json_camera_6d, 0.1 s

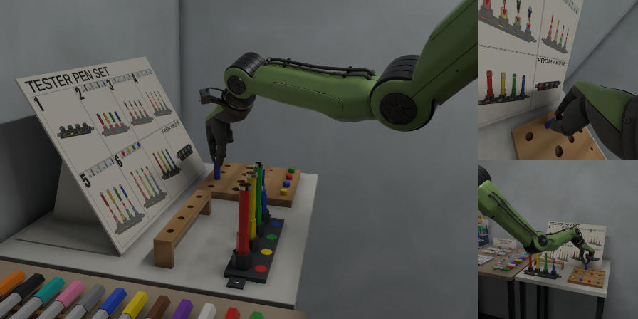R -48 -3 942, -4 94 33, -39 -32 86, 2, tips 15 34 125, 16 59 125, 6 44 69, -10 41 60. Camera 1208, 3 -95 -31
{"arm": {"position": [-0.048, -0.003, 0.942], "rotation": [-0.919, 0.095, -0.383, -0.393, -0.320, 0.862], "gripper": 0.002, "thumb": [0.015, 0.034, 0.125], "index": [0.016, 0.059, 0.125], "middle": [0.006, 0.044, 0.069], "ring": [-0.010, 0.041, 0.060]}}

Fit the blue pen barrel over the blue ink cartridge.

{"arm": {"position": [-0.048, -0.011, 0.940], "rotation": [-0.922, 0.093, -0.376, -0.385, -0.321, 0.865], "gripper": 0.000, "thumb": [0.015, 0.042, 0.123], "index": [0.017, 0.052, 0.124], "middle": [0.006, 0.044, 0.066], "ring": [-0.010, 0.041, 0.058]}}
